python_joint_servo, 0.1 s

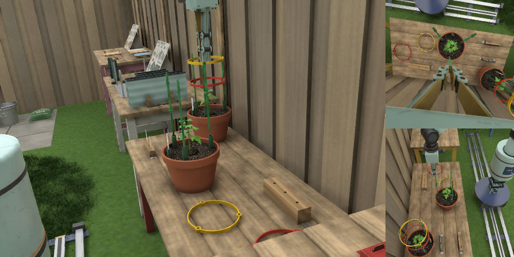R joints 67 36 91 0 53 23, 344 -758 512, 0 0 -100, 100 -1 0, 6. Torso joints 149. Base. Camera -845 -318 699, 90 -28 -35, -32 -94 -8
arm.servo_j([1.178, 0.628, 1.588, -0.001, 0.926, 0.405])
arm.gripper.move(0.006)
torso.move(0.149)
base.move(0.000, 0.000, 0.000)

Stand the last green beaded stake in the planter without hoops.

arm.servo_j([1.178, 0.641, 1.598, 0.000, 0.900, 0.405])
arm.gripper.move(0.000)
